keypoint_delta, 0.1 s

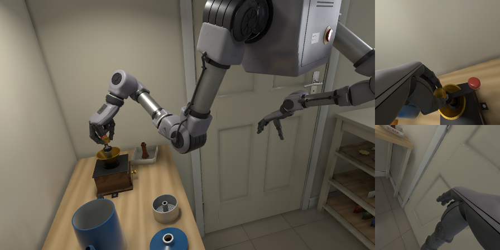R 377 509 969, 0 100 0, -69 0 72, 96, tips 15 -12 123, 26 105 124, 5 106 125, -16 106 122, -40 102 103. L -333 354 720, 0 100 0, 80 0 60, 19, tips 15 -27 124, 22 -62 125, 5 -61 125, -12 -43 56, -28 -40 51. Base. Camera 1360, -3 41 91, 100 7 0

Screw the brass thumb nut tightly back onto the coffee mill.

R500500500 L499505501488500488512500506t502474491i499512496m500514494r500500500l500500500 B500500500
